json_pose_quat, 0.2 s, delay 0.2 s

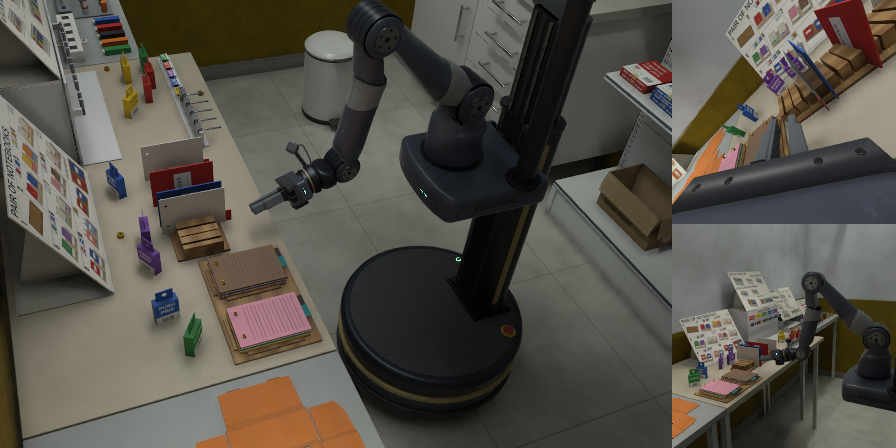R 603 68 80, 96 11 -26, -3 -89 -46, 14. Base. Camera 961 1247 1182, -31 -66 -68, -93 37 7
{"arm": {"position": [0.603, 0.068, 0.080], "rotation": [0.181, -0.780, 0.152, -0.579], "gripper": 0.014}, "base": [0.000, 0.000, 0.000]}

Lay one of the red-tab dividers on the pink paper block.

{"arm": {"position": [0.618, 0.035, 0.082], "rotation": [0.069, -0.793, 0.059, -0.602]}}
